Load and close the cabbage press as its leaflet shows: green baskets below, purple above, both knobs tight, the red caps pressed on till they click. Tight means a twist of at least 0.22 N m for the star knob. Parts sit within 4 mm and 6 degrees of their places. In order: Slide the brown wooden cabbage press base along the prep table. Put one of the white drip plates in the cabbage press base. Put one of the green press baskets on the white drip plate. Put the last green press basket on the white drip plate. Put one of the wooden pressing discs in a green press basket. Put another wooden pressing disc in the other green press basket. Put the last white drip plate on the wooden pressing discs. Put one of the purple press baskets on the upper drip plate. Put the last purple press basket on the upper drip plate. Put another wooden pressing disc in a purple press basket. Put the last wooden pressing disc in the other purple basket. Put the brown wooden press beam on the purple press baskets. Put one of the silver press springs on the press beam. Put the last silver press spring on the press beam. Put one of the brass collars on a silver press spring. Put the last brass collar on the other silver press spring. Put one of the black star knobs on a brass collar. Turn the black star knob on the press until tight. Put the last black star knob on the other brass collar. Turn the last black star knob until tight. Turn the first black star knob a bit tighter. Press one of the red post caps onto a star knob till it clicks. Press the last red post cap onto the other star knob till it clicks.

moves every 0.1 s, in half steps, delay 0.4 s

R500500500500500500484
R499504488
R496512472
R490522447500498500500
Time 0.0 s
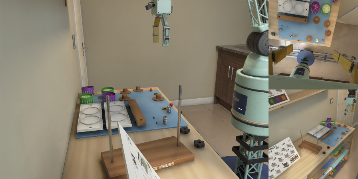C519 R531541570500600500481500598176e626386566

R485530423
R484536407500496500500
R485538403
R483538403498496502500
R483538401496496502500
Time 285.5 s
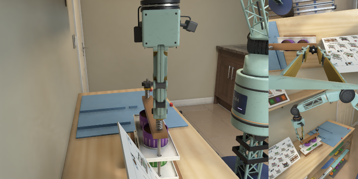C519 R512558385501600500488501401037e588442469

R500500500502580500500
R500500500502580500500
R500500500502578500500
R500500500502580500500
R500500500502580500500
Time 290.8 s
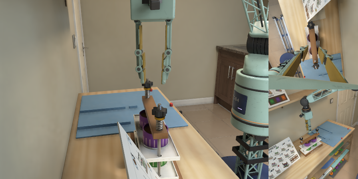C519 R510544416500600500401500514050e593421491

R495502550502466498500
R497502550502464498500
R495504550502466500500
R495504550502466500500
R495504544502470500500
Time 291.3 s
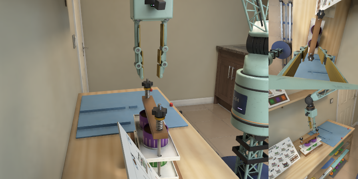C519 R508545430500600500402500480050e594416499

R494510536500476500500
R496524522500484500500
R499536512502490498500
R500540504
R498538502
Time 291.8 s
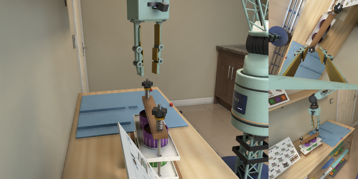C519 R507546444500600500414500449050e594412507

R500532500
R500528500
R500516500500500502500
hold
hold
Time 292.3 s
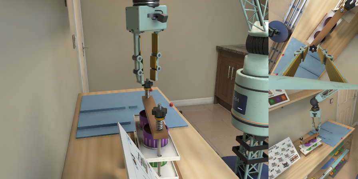C519 R506555447501600501419501442050e591414506

R500500500500500500482
hold
hold
hold
hold
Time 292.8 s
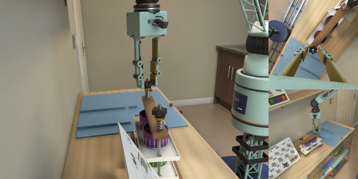C519 R506558447500600501419500442050e590415506

hold
R500500500500500500494
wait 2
R500500500500528500500
R500500500500556500500
R500500500500570502500
R500500500500576502500
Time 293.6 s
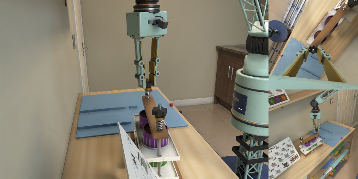C519 R507558447500600501419501442037e590415506

R500500500500578502500
R500500500500580502500
R500500500500578502500
R500500500500578502500
R500500500500580502500
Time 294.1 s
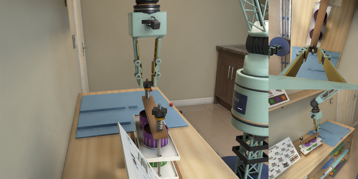C519 R507558447500600501401500489037e590415506

R500500500500580502500
R500500500500580502500
R500500500500580502500
R500500500500578502500
R500500500500578500500
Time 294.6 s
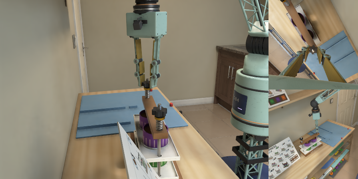C519 R506558447500600501421500561037e590415506

R500500500500580500500
R500500498500580500500
R500500498500578500500
R500500498500572500500
R500500498500564500500
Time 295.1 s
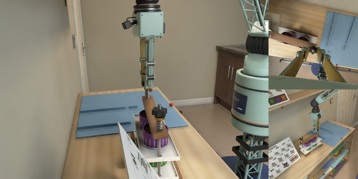C519 R506558447500600500485500599037e590415506

R500500500500540500500
hold
hold
R500500498500502500514
R500500498500502500510
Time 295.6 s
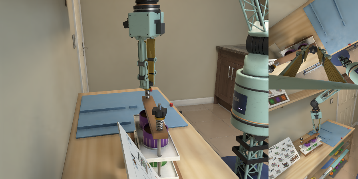C519 R506558447500600501551499586040e590415506

hold
hold
hold
hold
R500480500
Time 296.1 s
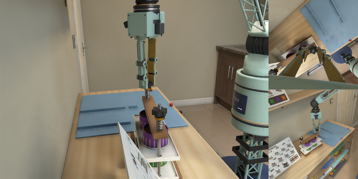C519 R507558447500600500556500583045e590415506

R500458502500500500484
R501444508
R501444516500498500500
R503468546
R507496579
R505514599
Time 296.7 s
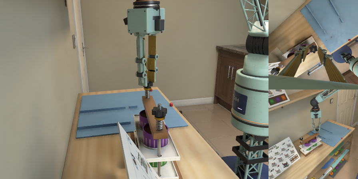C519 R507554447500600500557500582041e592414507

R509518605
R509524605
R509528607
R509532605
R509534605504502500500
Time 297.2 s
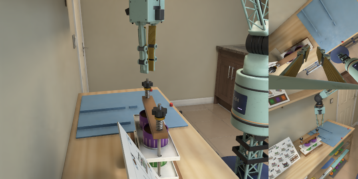C519 R508548463500600500556500583034e596407517

R507538603
R509540603
R509542603
R509542601
R507542601
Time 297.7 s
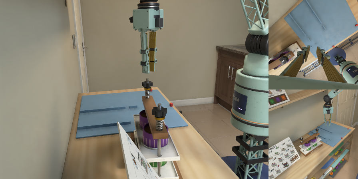C519 R510556492500600499556501583034e598402531

R507544601
R507544601
R509544601
R509542601
R507542601
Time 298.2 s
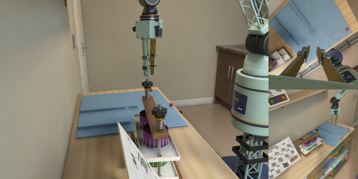C519 R513568521500600499557501582034e595401543

R507544601
R507544601
R509544601
R507544601
R507546603
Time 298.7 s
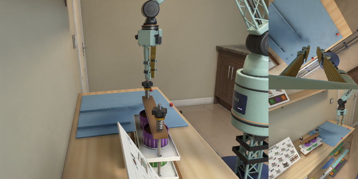C519 R515580549500600499557501582034e589403557

R507544601
R508540593
R506540581
R503536550
R501532520
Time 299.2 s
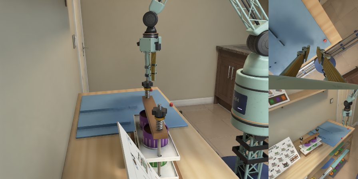C519 R517592577500600499557501582034e581408572

R498520504
hold
hold
R498514500
R498528502500502500500
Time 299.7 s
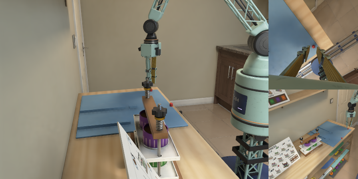C519 R519603594500600499557501582034e574414584

R498536502
R500534500
R500530500
R500522500
R502510500
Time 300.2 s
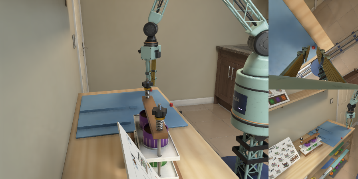C519 R518607594500600500557500582034e571417584

hold
hold
hold
R498500500500500500475
hold
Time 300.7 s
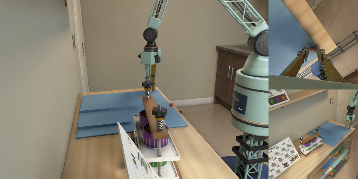C519 R519613594500600500557500582034e566421585

R500500500
hold
hold
hold
hold
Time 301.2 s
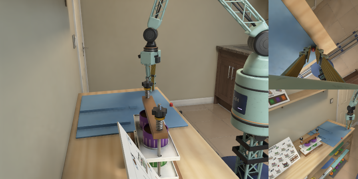C519 R518614594500600500557500582017e566421585

hold
R500480498
R501462492
R502452468
R500456440
R502460416502500498500
R503464404
R501468398498500500500
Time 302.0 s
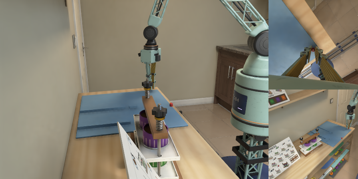C519 R519609594500600500557500582017e569418584

R503466396
R503468398
R501468398
R501468398
R503466398
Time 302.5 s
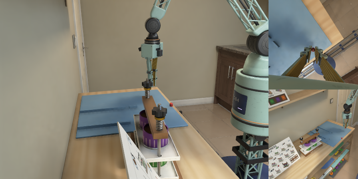C519 R519598571499600503558498582017e577411567

R503466398
R501468396
R501468396
R503468398
R501468398
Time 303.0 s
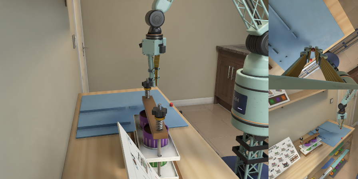C519 R520589543499600503558498582017e585406551

R503468398
R501468398
R501468396
R501468396
R501468398
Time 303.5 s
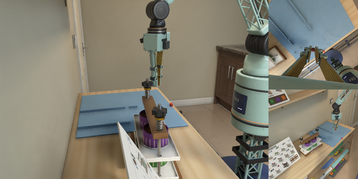C519 R521580514499600503558498582017e592404536

R501468398
R501468398
R501468396
R501468396
R501468396
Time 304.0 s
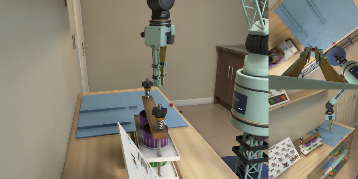C519 R521570486499600503558498582017e597404524

R501470396
R497472396
R495472397
R493472397
R489474395
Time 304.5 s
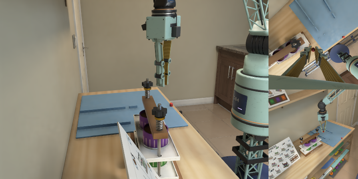C519 R522561458499600503558498582017e600407511

R487476395
R483478395
R481478396
R477480394
R475484394
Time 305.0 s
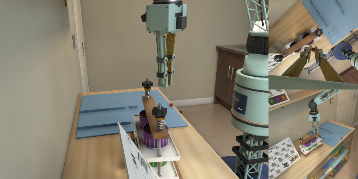C519 R521553429500600502558498582017e599414497

R475486400
R476490414
R479496432
R485510461
R491522481
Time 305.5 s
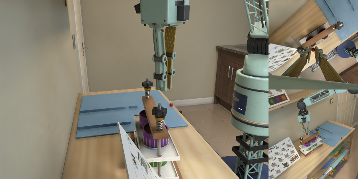C519 R516546400500600503558498582017e594428480

R496518494
hold
hold
R498504504
R498508504
